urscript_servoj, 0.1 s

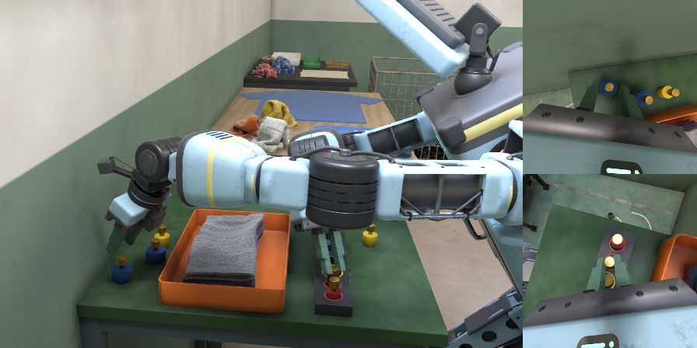R joints 101 -12 -70 81 83 -85 144, 381 222 56, -27 43 -86, 85 53 0, 16. L joints 127 29 -98 55 -87 58 8, 771 252 81, 48 -16 -86, -31 -95 0, 37. Torso joints 337. Base. Camera 395 1073 530, 13 -93 -33, -99 -15 2
servoj([1.7678, -0.2023, -1.2145, 1.4066, 1.4456, -1.4777, 2.5150]) # right
rq_move(217) # right
servoj([2.2115, 0.5074, -1.7172, 0.9523, -1.5198, 1.0061, 0.1396]) # left
rq_move(170) # left
set_torso([0.337])
set_base([0.000, 0.000, 0.0000])

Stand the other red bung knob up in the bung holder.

servoj([1.7678, -0.2027, -1.2140, 1.4051, 1.4472, -1.4786, 2.5137]) # right
rq_move(255) # right
servoj([2.2081, 0.5055, -1.7174, 0.9494, -1.5206, 1.0030, 0.1388]) # left
